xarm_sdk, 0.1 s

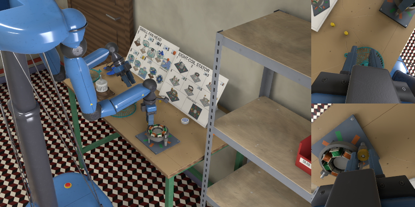R 440 -271 84, 0 0 -100, 37 93 0, 27. L 496 -20 176, 20 -51 -84, -93 -36 0, 30. Base. Camera -590 -1649 1403, 50 65 -57, 79 -61 0
right.set_servo_cartesian([439.7, -271.1, 84.1, 179.8, -0.2, 158.3])
right.set_gripper_position(242)
left.set_servo_cartesian([495.6, -19.5, 176.3, -180.0, -33.3, -69.2])
left.set_gripper_position(269)
base.move(0.0, 0.0, 0.0)

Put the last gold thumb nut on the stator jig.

right.set_servo_cartesian([439.1, -270.6, 84.8, 179.8, -0.1, 158.6])
right.set_gripper_position(4)
left.set_servo_cartesian([495.6, -19.4, 176.3, -180.0, -33.3, -69.2])
base.move(0.0, 0.2, 0.0)
